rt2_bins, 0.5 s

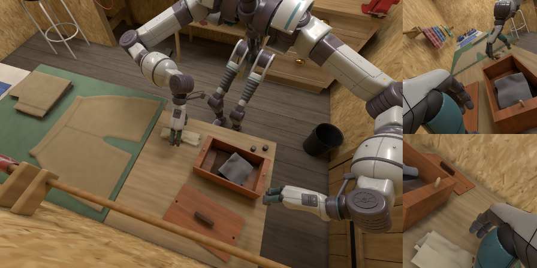R 649 12 854, 1 0 -100, 95 33 1, 105, tips 21 -5 153, 30 120 155, 6 120 155. L 709 520 988, 6 -16 -99, -39 90 -17, 44, tips 21 -26 153, 30 -90 155, 6 -90 154. Camera 974 356 1690, -40 -27 -88, -59 81 2

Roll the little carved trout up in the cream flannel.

0 144 133 136 131 120 128 32 128 128 128 128 128 128 128 128 128 128 128 128 128 128 128 160 128 128 128 128 128 128 128 128 128
